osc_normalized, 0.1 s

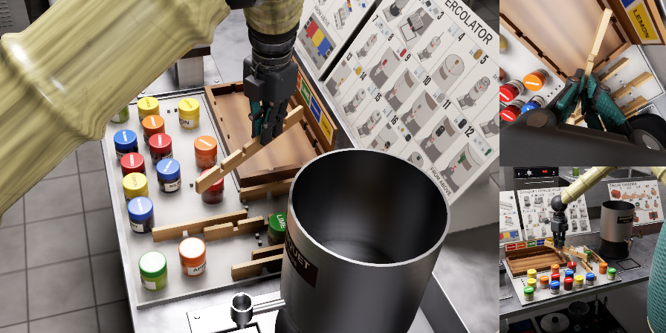R 779 -23 125, 0 0 -100, 19 -98 0, 7. Camera 232 -666 842, 45 56 -69, 80 -60 2

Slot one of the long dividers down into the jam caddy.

[0.048, 0.058, 0.000, 0.000, -0.001, 0.114, 0.99]
